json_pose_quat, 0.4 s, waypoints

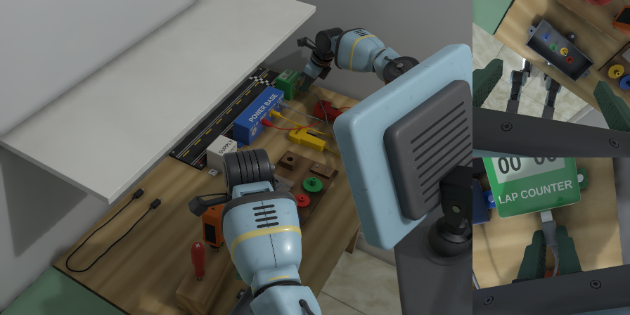R 375 -850 51, 28 -12 -95, -42 -91 -1, 15. L 497 -8 278, 0 0 -100, 0 -100 0, 110. Base. Camera 446 574 1083, 8 -71 -70, -99 -11 0
{"right": {"position": [0.375, -0.850, 0.051], "rotation": [0.030, 0.965, -0.214, 0.150], "gripper": 0.015}, "left": {"position": [0.497, -0.008, 0.278], "rotation": [0.001, 1.000, 0.001, 0.002], "gripper": 0.110}, "base": [0.000, 0.000, 0.000]}

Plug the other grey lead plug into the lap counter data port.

{"right": {"position": [0.397, -0.861, 0.053], "rotation": [0.041, 0.960, -0.217, 0.171], "gripper": 0.008}, "left": {"position": [0.499, -0.011, 0.277], "rotation": [0.000, 1.000, 0.001, 0.000]}, "base": [0.000, 0.000, 0.002]}
